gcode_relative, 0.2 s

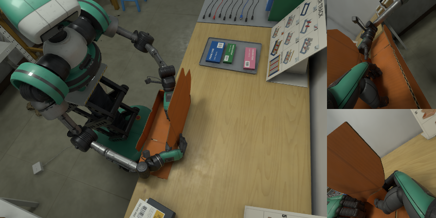R 584 -154 49, -2 98 -22, 100 2 0, 12, tips 16 22 124, 21 49 125, 4 50 125, -13 50 122, -28 50 110. L 506 -27 17, 15 1 -99, -22 98 -2, 63, tips 9 -9 124, 19 -87 125, 4 -86 125, -12 -87 122, -28 -89 109. Base. Camera 744 -468 889, -29 44 -85, 94 31 -15

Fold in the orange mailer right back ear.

T1 G91 G1 X0.0 Y0.0 Z0.0 A0.0 B0.0 C0.0 S0.0
T1 M100 (thumb) -0.5 6.9 -1.5
T1 M100 (index) -0.4 -4.3 -0.8
T1 M100 (middle) -0.1 -4.7 -0.4
T1 M100 (ring) -0.1 -1.4 -0.3
T1 M100 (little) -0.9 0.5 0.1
T2 G91 G1 X0.0 Y0.0 Z0.0 A0.0 B0.0 C0.0 S62.5
